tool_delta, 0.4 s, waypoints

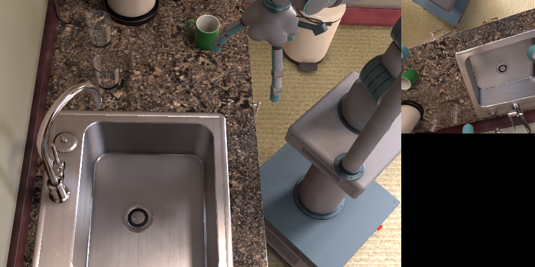R 212 980 775, 0 100 0, -71 0 -70, 184, tips 0 -106 179, 91 53 179, -91 53 179. Camera 2274, 6 86 50, 100 -7 0

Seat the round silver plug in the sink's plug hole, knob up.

R494504503499499498484t500512500i490494500m510494500
